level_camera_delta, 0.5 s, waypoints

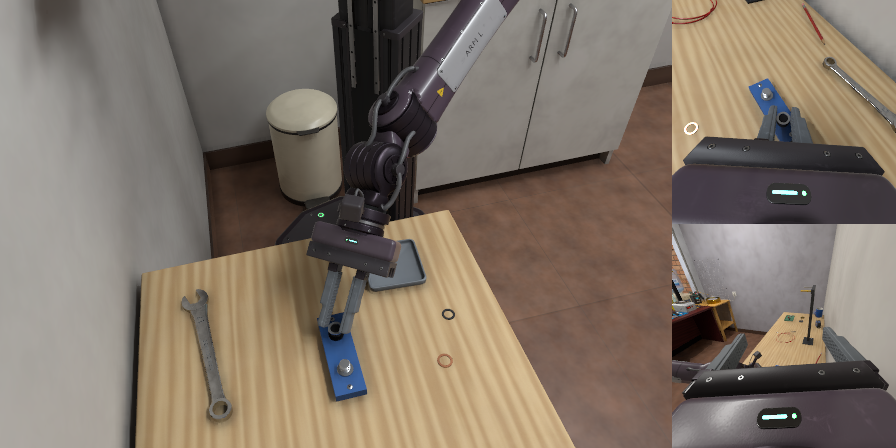R -224 219 604, 48 7 -87, -87 -6 -48, 110. L -40 603 410, -30 64 -71, -92 -1 38, 19. Camera 647, -5 72 70, 100 7 0

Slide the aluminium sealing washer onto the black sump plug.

R500500500500500500500 L500503500500500500496
